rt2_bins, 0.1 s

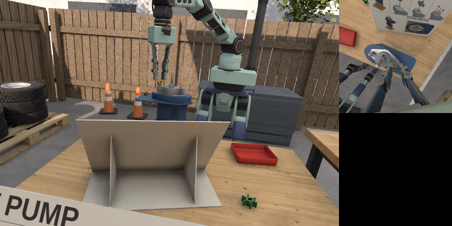R 645 -248 336, 0 0 -100, 74 -67 0, 25. Base. Camera 1473 43 479, -91 -26 -33, -30 95 7

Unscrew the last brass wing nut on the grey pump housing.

0 128 128 128 129 130 84 209 128 128 128
